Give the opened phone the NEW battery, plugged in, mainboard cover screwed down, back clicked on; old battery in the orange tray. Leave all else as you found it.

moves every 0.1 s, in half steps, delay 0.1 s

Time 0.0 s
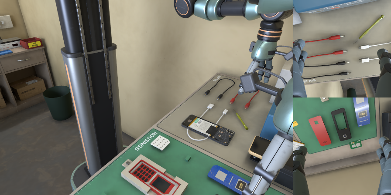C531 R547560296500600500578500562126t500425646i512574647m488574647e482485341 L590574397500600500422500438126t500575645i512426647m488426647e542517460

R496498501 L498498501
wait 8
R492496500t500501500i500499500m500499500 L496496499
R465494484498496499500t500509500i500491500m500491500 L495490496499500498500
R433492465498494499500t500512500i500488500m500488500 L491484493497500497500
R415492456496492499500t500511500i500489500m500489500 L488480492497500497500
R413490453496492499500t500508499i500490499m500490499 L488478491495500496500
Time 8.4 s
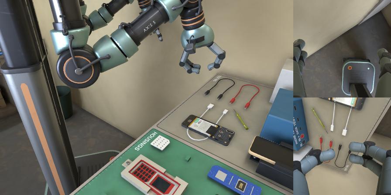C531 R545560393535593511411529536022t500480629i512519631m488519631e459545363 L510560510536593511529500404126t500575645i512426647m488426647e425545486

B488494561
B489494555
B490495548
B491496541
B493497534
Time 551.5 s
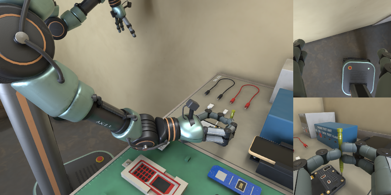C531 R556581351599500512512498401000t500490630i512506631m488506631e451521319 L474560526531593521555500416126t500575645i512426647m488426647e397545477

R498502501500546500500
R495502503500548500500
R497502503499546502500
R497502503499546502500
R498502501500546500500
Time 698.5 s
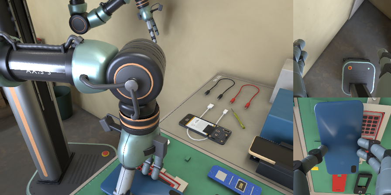C531 R499584311500600500552500586054t500464645i512536646m488536647e421521327 L511560498537593498494500400126t500575645i512426647m488426647e420545504

R550498611501504498500
R549498609500506500500
R551498609500506500500
R549498609500506500500
R547498608500506500500
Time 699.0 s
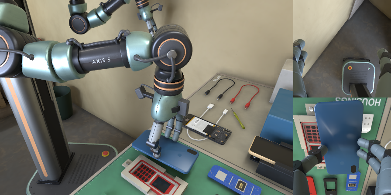C531 R513584340501600500556499583054t500464645i512536646m488536647e434534349 L511560498537593498494500400126t500575645i512426647m488426647e420545504

R549498609500506500500
R551498609500506500500
R551498607500506500500
R548500604
R541506592501504498500
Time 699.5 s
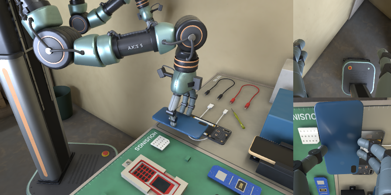C531 R526584367500600500560500580054t500464645i512536646m488536647e447536374 L511560498537593498494500400126t500575645i512426647m488426647e420545504

R530514566
R515522535
R502522509500502500500
R496514499
hold
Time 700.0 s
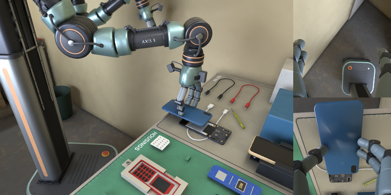C531 R533589382500600500562500578054t500464645i512536646m488536647e453533385 L511560498537593498494500400126t500575645i512426647m488426647e420545504

hold
R521498477
R546500454499500498500
R560502442499502498500
R557508443
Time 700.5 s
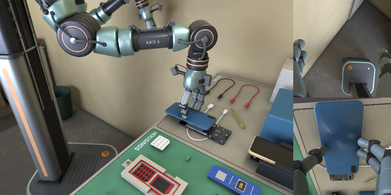C531 R538589378501600500562500578054t500464645i512536646m488536647e458530382 L511560498537593498494500400126t500575645i512426647m488426647e420545504

R537510463
R512510485
R498506499
R496500501
hold
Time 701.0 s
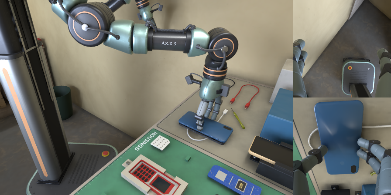C531 R546592370501600500563500578054t500464645i512536646m488536647e466523377 L511560498537593498494500400126t500575645i512426647m488426647e420545504

hold
hold
R498500501
R498502501
R498502499
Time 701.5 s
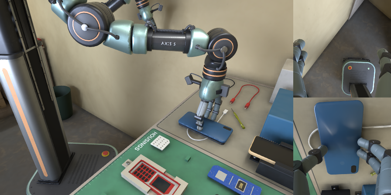C531 R546593370501600500563500578054t500464645i512536646m488536647e466523377 L511560498537593498494500400126t500575645i512426647m488426647e420545504

R498502499
R498502499
R498502499
R498502499
R498502499
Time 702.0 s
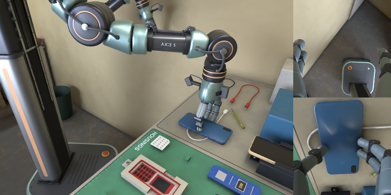C531 R546594370501600500563500578054t500464645i512536646m488536647e467523377 L511560498537593498494500400126t500575645i512426647m488426647e420545504

R498504501
R498498499
hold
R498498499
hold
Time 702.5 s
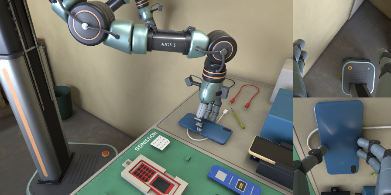C531 R546594370501600500563500578054t500464645i512536646m488535647e467523377 L511560498537593498494500400126t500575645i512426647m488426647e420545504

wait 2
Rt500507498i500494499m500495499
Rt500503500i500498500m500498500
Rt500497500i500503500m500503500
Rt500494500i500505500m500505500
Rt500493500i500506500m500506500
Rt500495500
Rt500498500i500502500m500502500
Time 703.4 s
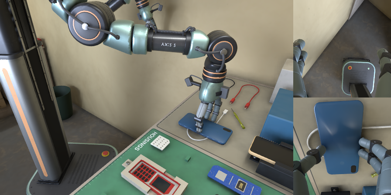C531 R546594370501600500563500578062t500460645i512539646m488539647e467523377 L511560498537593498494500400126t500575645i512426647m488426647e420545504

hold
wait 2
R498492501
R498488501
R496486499
R497488497500502500500t500504500i500496500m500496500
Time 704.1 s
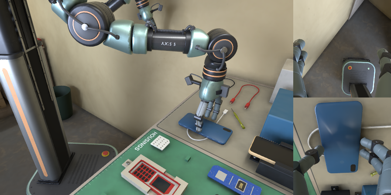C531 R546593370501600500563500578066t500458645i512541646m488541647e466523377 L511560498537593498494500400126t500575645i512426647m488426647e420545504

R497494497t500512500i500488500m500488500
R499500498t500512500i500488500m500488500
R499504498t500512500i500488500m500488500
R498504499t500512500i500488500m500488500
Rt500502500i500499500m500498500
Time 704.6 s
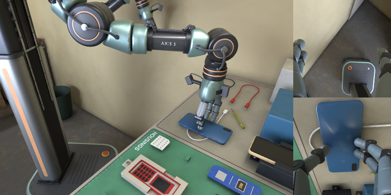C531 R546593369501600500564500577041t500471646i512529646m488528647e466523376 L511560498537593498494500400126t500575645i512426647m488426647e420545504

Rt500505499i500496499m500496499
Rt500504500i500495500m500496500
Rt500505499i500496499m500496499
Rt500503500i500498500m500497500
Rt500502500i500499500
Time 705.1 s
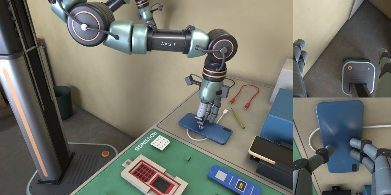C531 R546593369501600500564500577026t500479645i512522646m488521646e466523377 L511560498537593498494500400126t500575645i512426647m488426647e420545504

R498500499t500500501i500498501m500499501
R498504499t500502500i500499500m500499500
R498504499t500499500i500499500m500499500
R498504499
R498506499t500499500
R498510499499500502500
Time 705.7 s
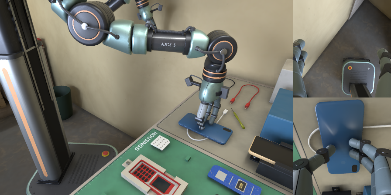C531 R546594369501600500564500577024t500479645i512520646m488520646e467523376 L511560498537593498494500400126t500575645i512426647m488426647e420545504

R496512499t500502500i500499500m500499500
R496514499t500505499i500497500m500496500
R496518499t500508498i500495499m500494499
R496520499
R494522498t500507498i500495499
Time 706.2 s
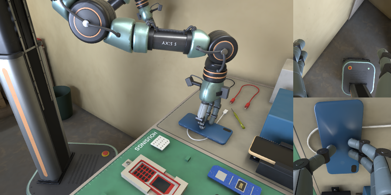C531 R546594369501600499564500577019t500482644i512518645m488518646e468521377 L510560498537593498494500400126t500575645i512426647m488426647e420545504

R492524498t500503500i500498500
R492526498t500500501i500500501m500500501
R493528496t500498501i500501501m500501501
R491530495i500502501m500502501
R503502497500500500500t500497501m500503501
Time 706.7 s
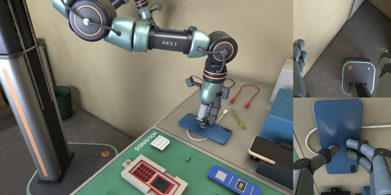C531 R547594370501600499564500577014t500484643i512516645m488515645e469521377 L510560498537593498494500400126t500575645i512426647m488426647e420545504

Rt500497502i500503502
hold
hold
R494504500
R494504500
